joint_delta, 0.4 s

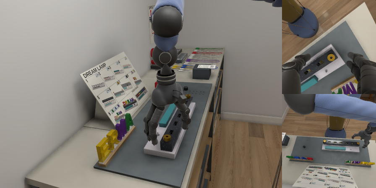R joints 102 0 -107 109 -70 7 148, 562 201 970, -1 0 -100, 64 77 0, 115, tips 0 -69 180, 15 68 181, -15 68 181. Torso joints 752. Base. Camera 372 836 1392, 37 -84 -39, -92 -37 -9

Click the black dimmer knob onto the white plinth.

R500500500500500500500538t500477497i500522497m500523497 B500500500
